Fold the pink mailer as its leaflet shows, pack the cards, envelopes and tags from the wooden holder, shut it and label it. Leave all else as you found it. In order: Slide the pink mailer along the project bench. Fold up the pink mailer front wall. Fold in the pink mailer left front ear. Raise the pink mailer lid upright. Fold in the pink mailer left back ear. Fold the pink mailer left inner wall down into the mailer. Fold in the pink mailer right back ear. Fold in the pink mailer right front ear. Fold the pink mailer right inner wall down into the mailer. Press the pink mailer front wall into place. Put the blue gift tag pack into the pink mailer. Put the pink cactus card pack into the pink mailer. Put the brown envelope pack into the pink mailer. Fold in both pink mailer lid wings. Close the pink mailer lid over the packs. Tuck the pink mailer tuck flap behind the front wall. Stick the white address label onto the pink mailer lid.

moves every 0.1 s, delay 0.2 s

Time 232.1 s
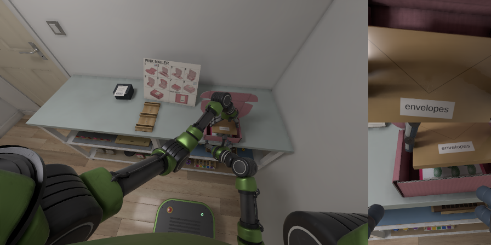C554 R546668333510564576599500487099t500441645i512557647m488557647e554654204 L563673365500600505599500487126t500580643i512420643m488420643e490630300 E507554

hold
hold
hold
L499499499
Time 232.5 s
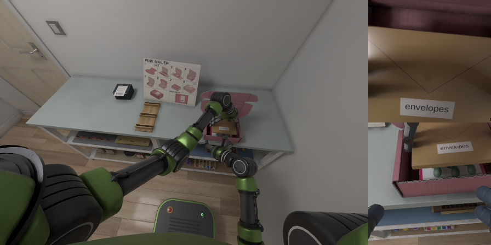C554 R546668333510564576599500487099t500441645i512557647m488557647e554654204 L562673365500600505599500487126t500580643i512420643m488420643e489631300 E507554

hold
L499507499
L499520499499500500500
L499531499
L499534500499500500500
L499530499
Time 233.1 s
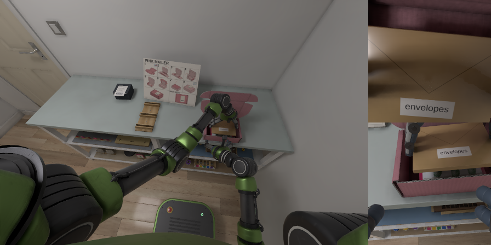C554 R546668333510564576599500487099t500441645i512557647m488557647e553654204 L562676365500600505599501487126t500580643i512420643m488420643e489631300 E507554

L499523499
L499514499500500499500
L499506499
L498503499
